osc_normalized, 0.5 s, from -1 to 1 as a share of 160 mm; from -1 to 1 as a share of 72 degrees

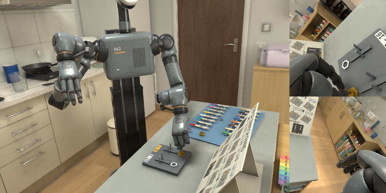R 480 -301 325, 0 0 -100, 100 0 0, 96, tips 17 -13 122, 29 106 123, 6 107 125, -18 107 121. L 582 90 61, 13 19 -97, -84 55 -1, 0, tips 24 -38 123, 24 -57 123, 6 -44 75, -13 -40 66. Base. Camera 1334 -260 596, -91 24 -34, 28 96 -7

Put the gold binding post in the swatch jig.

[0.000, 0.000, 0.000, 0.000, 0.000, 0.000, -1.00, 0.000, 0.000, 0.000, 0.000, 0.000, 0.000, 0.000, 0.000, 0.000, 0.000, 0.000, 0.000, 0.002, -0.001, -0.025, 0.000, 0.000, 0.000, 1.00, 0.000, 0.000, 0.000, 0.000, 0.000, 0.000, 0.000, 0.000, 0.000, 0.000, 0.000, 0.000, 0.000, 0.000, 0.000]
